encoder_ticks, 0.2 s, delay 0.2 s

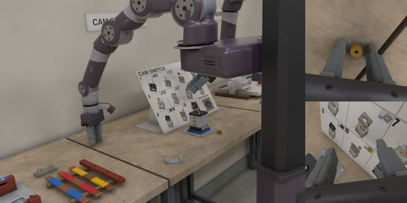R joints 3 36 61 72 100 46 13, 451 -49 161, 27 69 -67, 93 -36 1, 66. L joints 29 79 29 38 0 34 9, 480 417 16, 0 0 -100, -61 79 0, 36. Torso joints 925. Base. Camera -690 713 466, 87 -43 -25, -46 -89 -8
2078,2458,2747,2872,3182,2566,2194,66,2372,2946,2382,2476,2050,2435,2149,36,925,0,0,2048

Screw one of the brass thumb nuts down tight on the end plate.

2078,2458,2747,2872,3182,2566,2194,66,2373,2946,2383,2476,2050,2434,2148,0,925,0,0,2048
